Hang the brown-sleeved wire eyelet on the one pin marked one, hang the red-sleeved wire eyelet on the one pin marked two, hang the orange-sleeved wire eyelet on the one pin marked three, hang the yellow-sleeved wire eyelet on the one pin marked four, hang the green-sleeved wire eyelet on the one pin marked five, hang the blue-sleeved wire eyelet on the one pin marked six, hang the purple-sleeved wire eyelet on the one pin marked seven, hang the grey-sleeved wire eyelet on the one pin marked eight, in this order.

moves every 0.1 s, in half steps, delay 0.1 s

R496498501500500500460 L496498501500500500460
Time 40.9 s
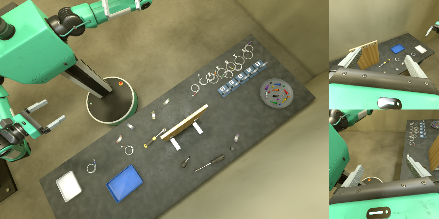C577 R370659291552547571581499441110e285706245 L455616367508538408401516498110e454679456

R483498497500500500460 L492508488501504509460
R464498490500500500460 L489524469504508524460
R439500478500500500460 L482546445508512543460
R414498469500500500460 L473568421511516565460
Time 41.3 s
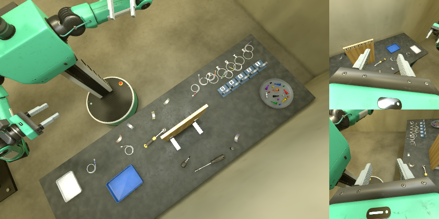C577 R366659290552548571581499441053e282706245 L454620363500540408400504502058e454679456

R405498468500500500473 L470582409512516581468
R412498470 L470588407515512589500
R430498480 L473588410515506594500
R449498486 L476588415515500594500
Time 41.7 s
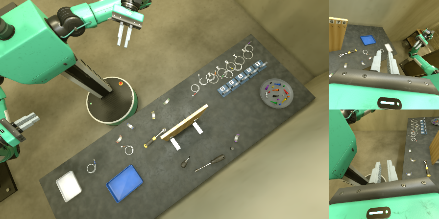C577 R348659283552547571581499441016e267708244 L449637343467539414415447508015e453681457

R471500493 L479588420514494592500e496506505
L479588423514488592500
R496498501 L479588427516484591500
L482590430517480590500
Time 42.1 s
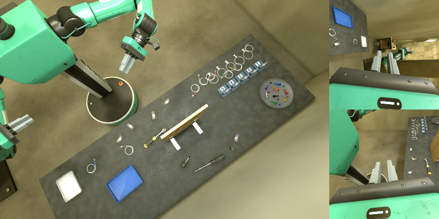C577 R344659282552548571581499441016e261708245 L445656326452519414467406497015e453682457

L483592432520478590500
L482594435520476590500
L482598435521476587500
L484602434521476587500
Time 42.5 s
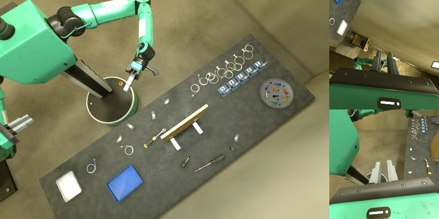C577 R344659281552548571581499441016e261708244 L442676312459502409532407484015e453689454

L483604432522474589500
L481608433524474588500
L478606433524472588500
L478608428521468587500
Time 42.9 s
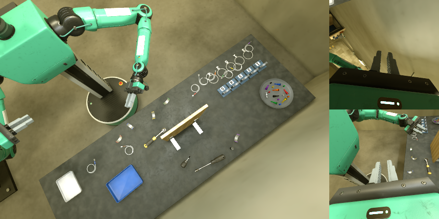C577 R344659281552548571581499441016e261708244 L439699298478496403583448483015e452701446

L475606425521466585500
L473610421526462584500
L472608420530460579500e492558396
L468612420536456575500
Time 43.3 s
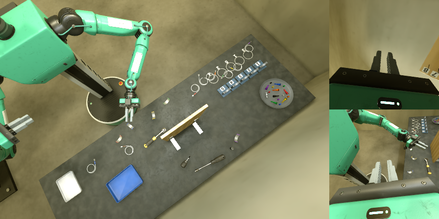C577 R344659281552548571581499441016e261708244 L434722282503507400600507504015e450716431

L464614423543454570500
L461616425548452564500
L457614430551448557500e441560349
L452616433556444554500e424552339
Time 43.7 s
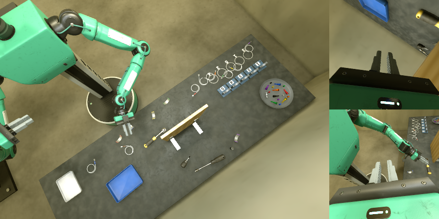C577 R343659281552548571581499441016e261708244 L427746266524543413578545544015e444729406

L452608443559442547500e411538338
L449604453559440540500e400524338
L450598462559436533500e392508341
L454588468555436523500e389490351
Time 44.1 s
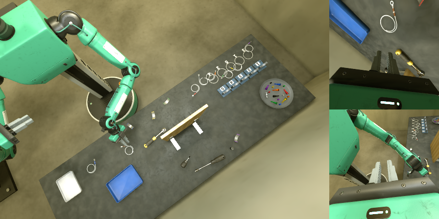C577 R343659281552548571581499441016e261708244 L417769254534581452535537586015e427738373

L459570479547444516500e401476372
L467552491537456509500
L476534500528466503500
L478524503522474500500
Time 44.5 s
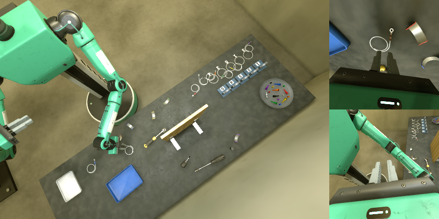C577 R343659281552547571581499441016e261708244 L409783249536593493496508600015e407734347

L485514503514484500500
L492506503
hold
hold
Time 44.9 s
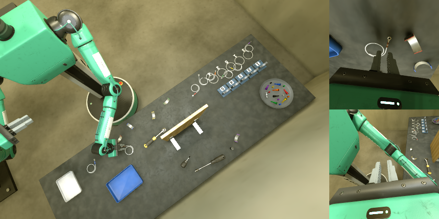C577 R343659281552547571581499441016e261708244 L406786249536593505486500599015e399731339

hold
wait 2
R499498506 L501496504
R500498507 L502496506
hold
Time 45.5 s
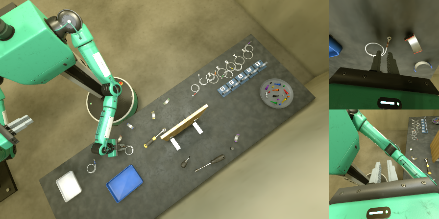C577 R343659281552547571581499441016e261708244 L407786249536593505487500599015e399731339

hold
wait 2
L498500504
L497504502
L495508503
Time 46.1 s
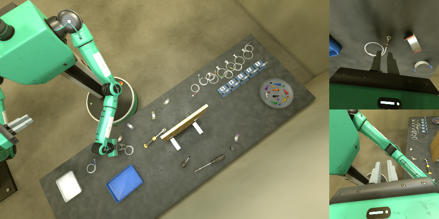C577 R343659282552547571581499441016e261708244 L407786250536593505487500599015e400731340

L497508502
L498508504
L498508504
L496508505
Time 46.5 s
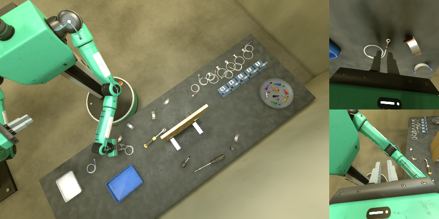C577 R343659282552547571581499441016e261708244 L406788250536593505487500599015e399731340

L495508503
L495508503
L496508505
L498508504
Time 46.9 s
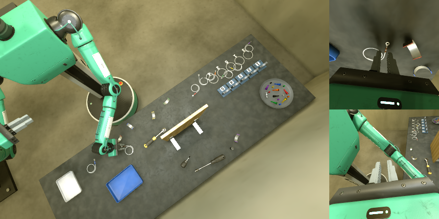C577 R343659282552547571581499441016e261708244 L405790250536593505487500599015e398732340

L498508504
L498506504
L498506504
L499506503
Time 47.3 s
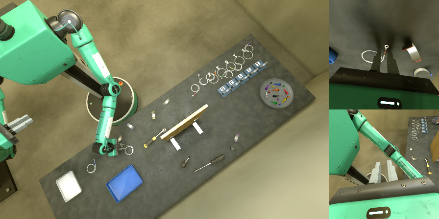C577 R343659282552547571581499441016e261708244 L404792250536593505487500599015e397732340

L501506502
L501504502
L499502503
L499502503
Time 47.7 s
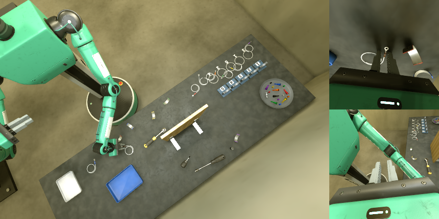C577 R343659282552547571581499441016e261708244 L404794250536593505487500599015e396732340

L499504503
L499504503
L499498503
hold
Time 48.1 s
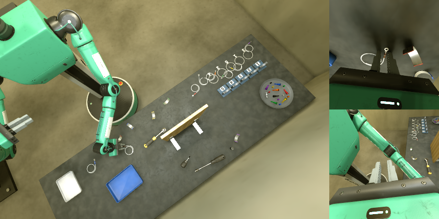C577 R343659282552547571581499441016e261708244 L404794250536593505487500599015e396732340

hold
hold
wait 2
L501498502500500500484
hold
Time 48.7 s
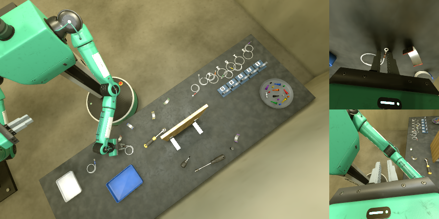C577 R343659282552547571581499441016e261708244 L404794250536593505487500599015e396733340

hold
L501500504
hold
hold
L501478504
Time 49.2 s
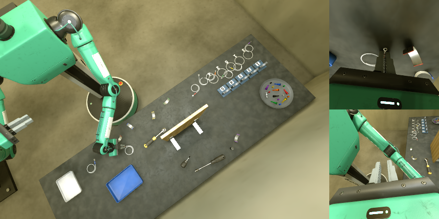C577 R343659282552547571581499441016e261708244 L404794250536593505487500599003e396732340

L501452504
L501414502498506501500
L501390502500516500500
L502372499499538498500e549478501
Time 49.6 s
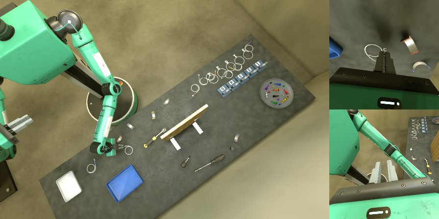C577 R343659281552547571581499441016e261708244 L404782250536593503490501599003e399732341

L501366497499558498500e562470502
L502364496500576500500e571464505
L501368497502586499500e571458505
L502370499501592497500e574452505
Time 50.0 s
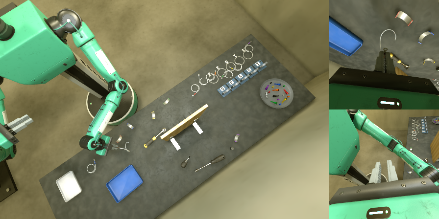C577 R343659282552547571581499441016e261708244 L404755249534593487534501594003e411728342

L501372502499594498500e572446507
L508374509500594500500e574442513
L521374517500594500500
L539384532500594500500
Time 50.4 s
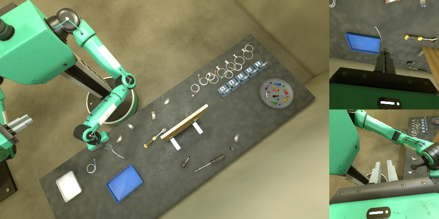C577 R343659282552547571581499441016e261708244 L405729249519593469585500552003e426717345

L552396544499594498500
L566414554499594498500
L577430564500594500500
L586452572500594500500
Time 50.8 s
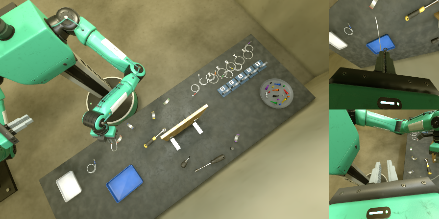C577 R343659282552547571581499441016e261708244 L417710259496593463599499488003e442706354

L592468578500594500500
L596482580501592497500e557452573
L596490580502592496500e556432568
L596496580507590486500e553408556
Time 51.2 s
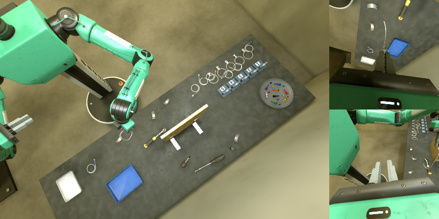C577 R343659282552547571581499441016e261708244 L436704274475593474570499428003e455698369

L595498578512586472500e544394547
L598498576513582459500e535394541
L597498572511580452500e524424542
L597498567503578447500e518456551
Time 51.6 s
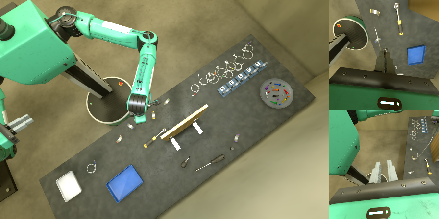C577 R343659282552547571581499441016e261708244 L456704290486599497515499401003e465678381

L595496561496576447500e516476569
L598494559487576449500e515484596
L599492556480576449500e511494619
L601492560471570450500e501510640
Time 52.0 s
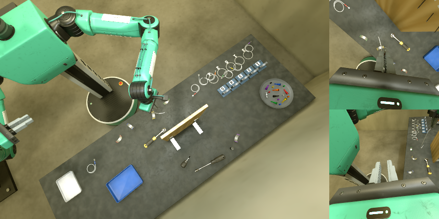C577 R343659282552547571581499441016e261708244 L477704303520598490460499408003e468671397

L608490562465562449500
L614486565459544450500
L615486562456526453500
L617492544456512457500
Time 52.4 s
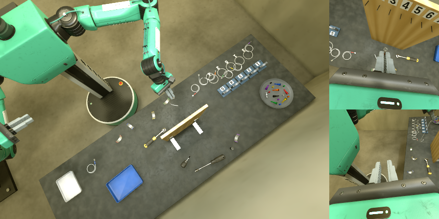C577 R343659282552548571581499441016e261708244 L500702316542579456428500431003e466671428

L611500517462504465500
L588512486475500481500
L561518466487500492500
L538516460
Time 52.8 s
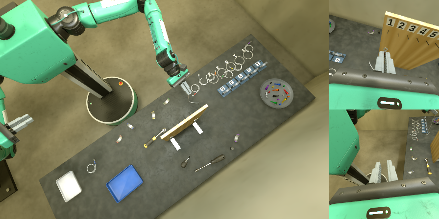C577 R344659282552548571581499441016e261708244 L521703318554557439425500434003e462672442

L522512468497498499500
L509504482
hold
hold
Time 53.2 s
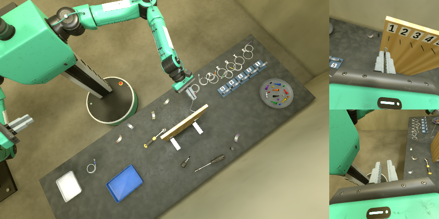C577 R344659282552548571581499441016e261708244 L526706313555556438426500433003e464675435

hold
hold
hold
L494498499
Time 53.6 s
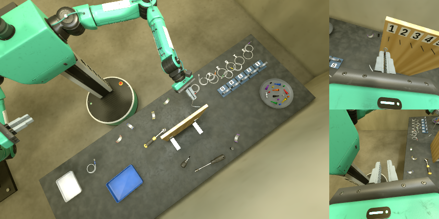C577 R344659282552548571581499441016e261708244 L526706313555556438426499433003e464675435

hold
L494498499
hold
hold
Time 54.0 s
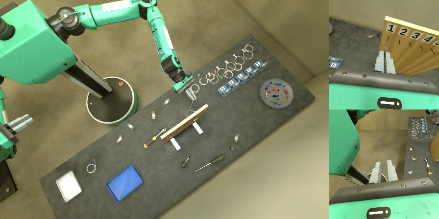C577 R344659282552548571581499441016e261708244 L526706312555556438426499433003e464675435

L496496501
hold
hold
hold
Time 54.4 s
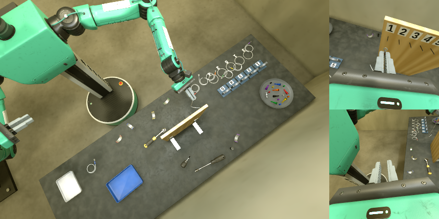C577 R344659282552548571581499441016e261708244 L525706312555556438426499433003e464675435

hold
hold
hold
hold
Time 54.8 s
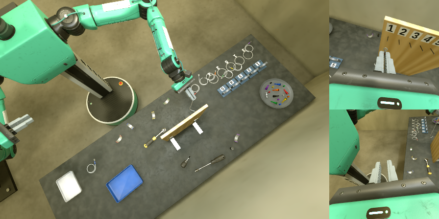C577 R344659282552548571581499441016e261708244 L525706312555556438426499433003e464675435

hold
hold
hold
hold
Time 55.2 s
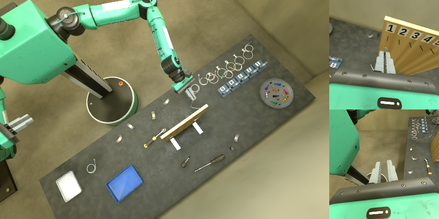C577 R344659282552548571581499441016e261708244 L525706312555556438426499433003e464675435

hold
hold
hold
hold
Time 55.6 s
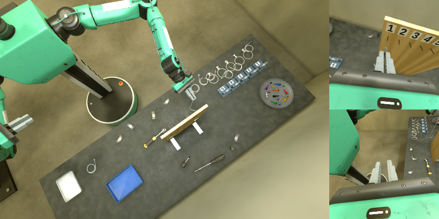C577 R344659282552548571581499441016e261708244 L525706312555556438426499433003e464675435

hold
hold
hold
hold
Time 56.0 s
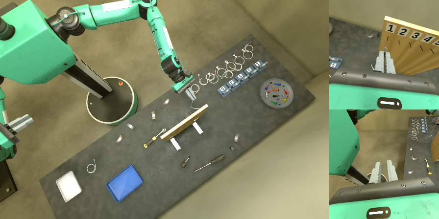C577 R344659282552548571581499441016e261708244 L525706312555556438426499433003e464675435

hold
hold
hold
L497498499
L501500494
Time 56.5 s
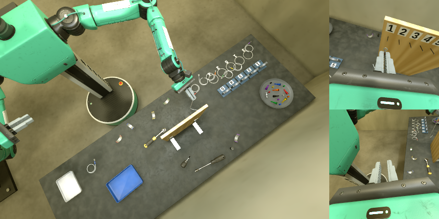C577 R344659282552548571581499441016e261708244 L525706312555556438426499433003e464675435

L507502488
L509502484
L510502483
L509500484
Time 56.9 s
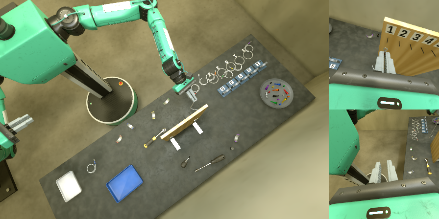C577 R344659282552548571581499441016e261708244 L527707310555556438426499433003e465676432

L509500484
L507500488
L504500492
L502500492
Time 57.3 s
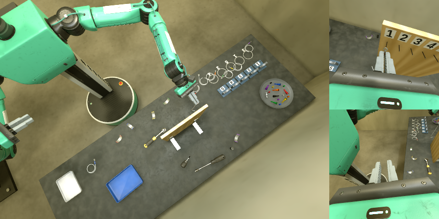C577 R344659282552548571581499441016e261708244 L530708307555556438426499433003e465677428

L503500491
L507502488
L508504487
L507504486
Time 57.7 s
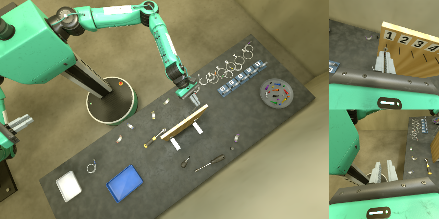C577 R344659282552548571581499441016e261708244 L531708305555556438426499433003e466678426

L507502486e503502479
L503500491e504498481
hold
hold
